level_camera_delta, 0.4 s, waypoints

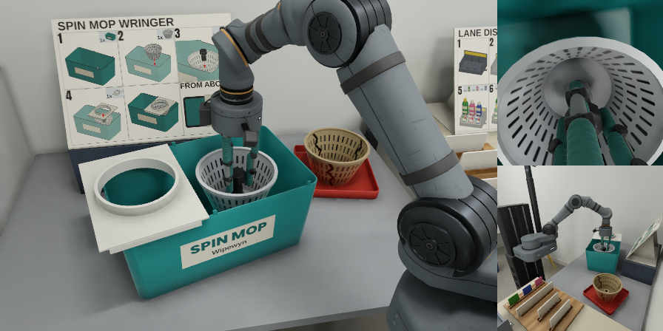R -17 545 687, 0 100 0, 49 0 87, 40. Camera 691, 1 59 80, 100 -2 0

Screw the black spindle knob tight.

R500500496500609499491
